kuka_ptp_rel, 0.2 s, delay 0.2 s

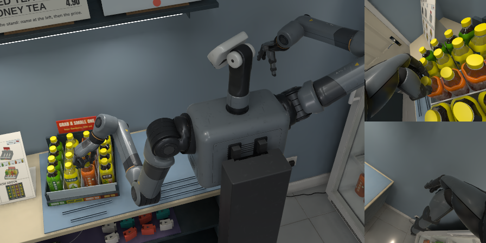R joints 49 130 -42 128 -73 47 -153, 439 -300 497, 0 0 -100, 100 -1 0, 96, tips 17 -13 122, 29 106 123, 6 107 125, -18 107 121. L joints 3 14 7 95 -25 -97 85, 452 485 173, 0 2 -100, 9 -100 -2, 22, tips 17 -29 122, 25 -66 124, 6 -67 124, -13 -42 57. Torso joints 917. Camera -858 415 1476, 73 -20 -66, -28 -96 -3

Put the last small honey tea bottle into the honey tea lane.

R: PTP_REL {A1 0.13, A2 0.25, A3 -0.30, A4 0.07, A5 0.21, A6 -0.21, A7 -0.27}
L: PTP_REL {A1 -0.41, A2 0.74, A3 -0.57, A4 4.95, A5 0.57, A6 -3.23, A7 -3.04}
L: GRIP(36.6)
L: SET_thumb({thumb_x -0.1, thumb_y 7.4, thumb_z 0.1})
L: SET_index({index_x 1.1, index_y -6.3, index_z 0.1})
L: SET_middle({middle_x 0.0, middle_y -6.5, middle_z 0.2})
L: SET_ring({ring_x 0.1, ring_y 0.2, ring_z 3.6})
